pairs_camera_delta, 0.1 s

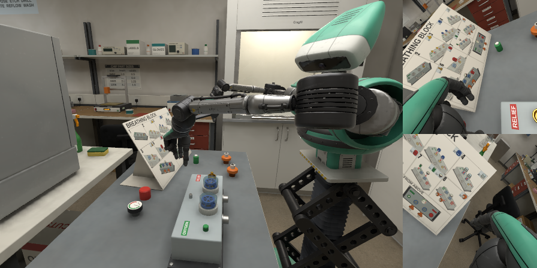R 14 -82 1164, -1 96 28, -99 -4 10, 96, tips 15 -12 123, 21 106 124, 4 106 125, -13 107 122, -28 104 102. L -69 86 710, 2 96 29, 43 25 -87, 53, tips 15 -12 124, 24 -81 125, 7 -81 125, -9 -40 66, -21 -39 60. Base. Camera 438, 1 -96 -28

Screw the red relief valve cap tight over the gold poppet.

R: position x=+0 y=+0 z=+0 thumb thumb_x=+0 thumb_y=+0 thumb_z=+0 | L: position x=-32 y=+6 z=+0 rotation rx=-0.5 ry=-19.1 rz=-4.7 grip=-1 thumb thumb_x=+0 thumb_y=+0 thumb_z=+0 index index_x=+0 index_y=+0 index_z=+0 middle middle_x=+0 middle_y=+0 middle_z=+0 ring ring_x=+0 ring_y=+0 ring_z=-1 little little_x=+0 little_y=+0 little_z=+0 | base forward=+0 left=+0 turn_left=+0.0
